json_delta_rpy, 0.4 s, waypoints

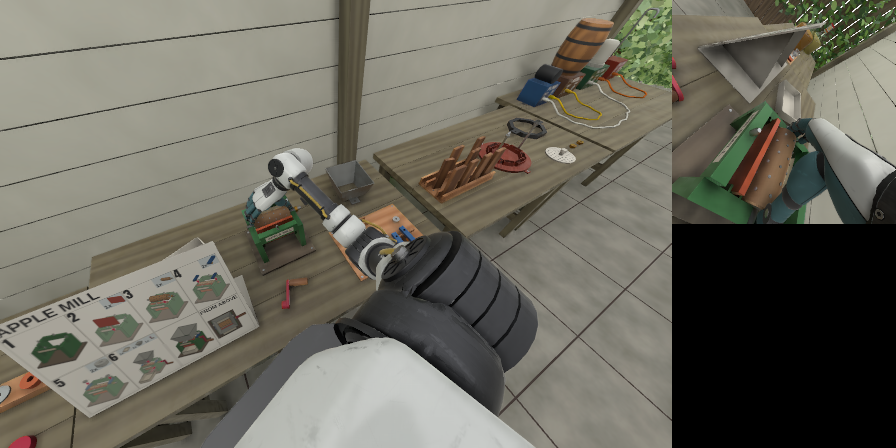R 527 -311 911, 25 -8 -97, 34 94 0, 96, tips 16 -19 119, 21 114 119, 5 113 122, -12 109 121, -28 105 101. Base. Head -50 51. Camera 46 -63 1495, 39 -48 -79, -77 -64 1

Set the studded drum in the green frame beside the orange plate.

{"arm": {"position": {"x": 0.0, "y": 0.0, "z": -8.0}, "rotation": {"roll": 0.0, "pitch": 0.6, "yaw": 0.5}, "thumb": {"thumb_x": -2.1, "thumb_y": 17.4, "thumb_z": 4.1}, "index": {"index_x": -1.3, "index_y": -17.7, "index_z": 5.7}, "middle": {"middle_x": 0.6, "middle_y": -13.0, "middle_z": 2.0}, "ring": {"ring_x": -0.1, "ring_y": 0.6, "ring_z": -0.4}}, "base": {"forward": 0.4, "left": 0.3, "turn_left": 0.0}, "head": {"pan": 0.1, "tilt": 0.0}}
